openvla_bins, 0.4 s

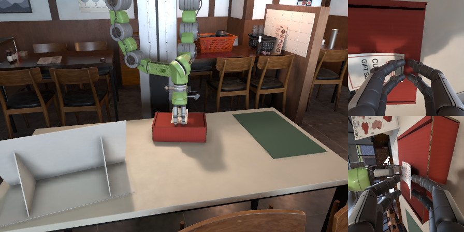R 33 -48 1251, -4 80 -60, 3 60 80, 22, tips 19 -19 146, 18 19 147, -18 19 146, -18 -19 147. L 26 23 1161, 0 92 39, -5 39 -92, 3, tips 19 10 146, 18 -9 146, -18 -9 146, -18 10 147. Base. Camera 622, -1 -90 -44

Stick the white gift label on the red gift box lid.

128 130 124 128 128 128 44 128 128 128 128 128 128 128 128 128 128 128 128 128 128 123 128 128 128 18 128 128 128 128 127 129 128 128 128 128 128 128 128 128 128
